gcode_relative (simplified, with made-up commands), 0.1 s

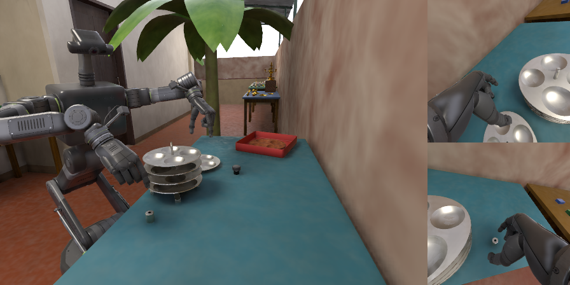R 626 -166 118, 2 34 -94, 100 -9 -1, 37, tips 15 10 124, 15 81 125, 6 44 75, -10 40 66, -22 39 60. L 590 153 183, 1 -21 -98, -100 0 -1, 56, tips 15 2 124, 15 -95 126, 6 -44 74, -10 -40 66, -21 -40 59. Base. Camera 1155 -502 407, -58 76 -30, 80 60 -3

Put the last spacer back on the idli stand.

T1 G91 G1 X5.4 Y-5.2 Z-6.3 A0.8 B0.1 C0.6 S31.5
T1 M100 (thumb) 0.0 3.1 0.0
T1 M100 (index) 0.0 -1.8 -0.1
T2 G91 G1 X0.0 Y0.0 Z0.0 A0.0 B0.0 C0.0 S56.3
